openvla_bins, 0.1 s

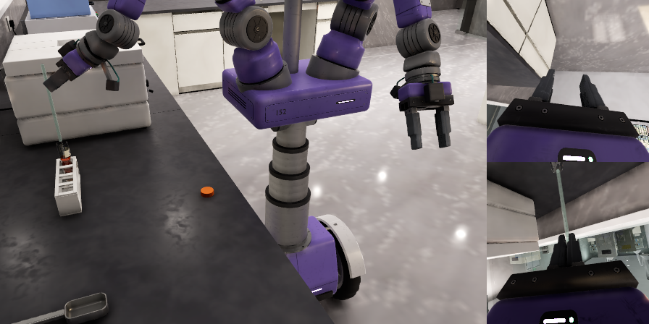R -456 -188 980, -81 46 36, -11 48 -87, 6. L 389 -41 852, 7 99 -10, 99 -6 8, 50. Camera 588, -1 -87 -49

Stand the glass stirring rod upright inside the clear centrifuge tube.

128 133 131 128 128 128 12 128 128 128 128 128 128 135
